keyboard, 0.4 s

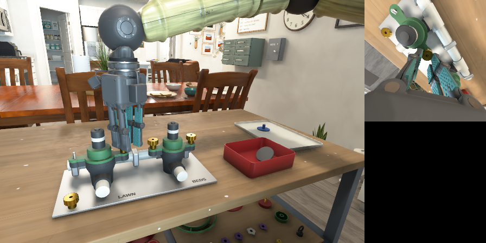R -120 188 434, 0 100 0, 54 0 84, 23. Camera 1105, 1 31 95, 100 -4 0

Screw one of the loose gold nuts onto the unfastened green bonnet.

> a1 e3 x6
